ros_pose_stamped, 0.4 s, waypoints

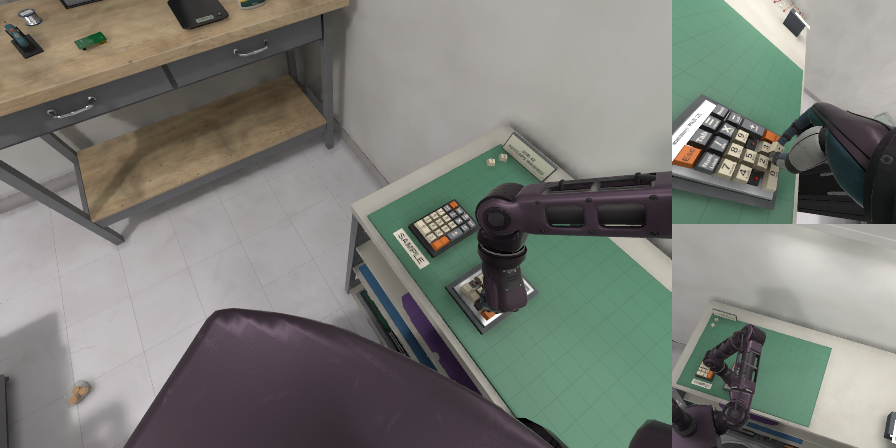R 335 -185 62, 0 0 -100, -74 -68 0, 4, tips 13 27 104, 13 51 105, 6 37 56, -9 35 50, -18 34 45. Base. Camera 109 24 587, 42 20 -89, 42 -91 0
pose: {position: {x: 0.3351, y: -0.1852, z: 0.0621}, orientation: {x: -0.915, y: 0.403, z: -0.002, w: 0.000}}
gripper: {position: 0.0041}
thumb: {thumb_x: 0.0131, thumb_y: 0.0270, thumb_z: 0.1044}
index: {index_x: 0.0131, index_y: 0.0506, index_z: 0.1054}
middle: {middle_x: 0.0057, middle_y: 0.0369, middle_z: 0.0560}
ring: {ring_x: -0.0088, ring_y: 0.0350, ring_z: 0.0495}
little: {little_x: -0.0184, little_y: 0.0338, little_z: 0.0449}
base: {forward: 0.0000, left: 0.0000, turn_left: 0.000}

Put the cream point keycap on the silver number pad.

pose: {position: {x: 0.3256, y: -0.1832, z: 0.0594}, orientation: {x: -0.953, y: 0.303, z: -0.001, w: 0.001}}
gripper: {position: 0.0000}
thumb: {thumb_x: 0.0142, thumb_y: 0.0340, thumb_z: 0.1025}
index: {index_x: 0.0139, index_y: 0.0432, index_z: 0.1038}
middle: {middle_x: 0.0056, middle_y: 0.0368, middle_z: 0.0558}
ring: {ring_x: -0.0089, ring_y: 0.0351, ring_z: 0.0495}
little: {little_x: -0.0181, little_y: 0.0338, little_z: 0.0448}
base: {forward: -0.0001, left: 0.0000, turn_left: 0.000}
